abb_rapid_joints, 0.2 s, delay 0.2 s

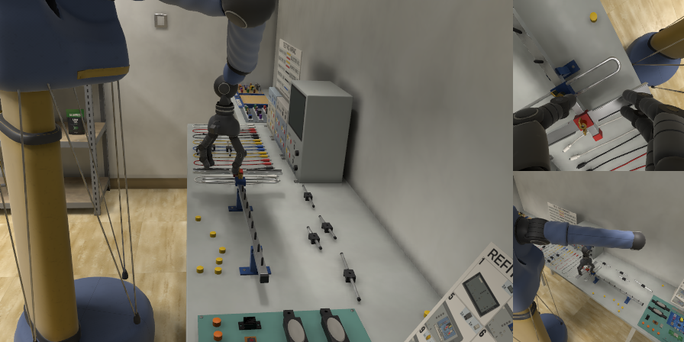R joints 37 87 -76 136 -64 -28 21, 323 -472 124, -2 0 -100, -36 93 1, 78, tips 0 -50 177, 15 50 178, -15 50 178. Torso joints 901. Base. Camera -588 -1599 676, 64 67 -37, 74 -67 6
MoveAbsJ [37.2,87.3,-75.6,136.4,-63.9,-27.9,21.4], vmax, fine, tool0;
g_MoveTo 77.8;
Set_thumb [0.0,-49.9,177.0];
Set_index [15.2,50.4,177.9];
Set_middle [-15.2,50.4,177.8];
Set_torso [900.9];
Set_base [0.0,0.0,0.0];

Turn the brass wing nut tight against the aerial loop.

MoveAbsJ [37.8,86.7,-75.0,135.5,-64.9,-27.2,21.2], vmax, fine, tool0;
g_MoveTo 80.0;
Set_thumb [0.0,-51.6,176.7];
Set_index [15.2,50.7,178.5];
Set_middle [-15.2,50.3,177.9];
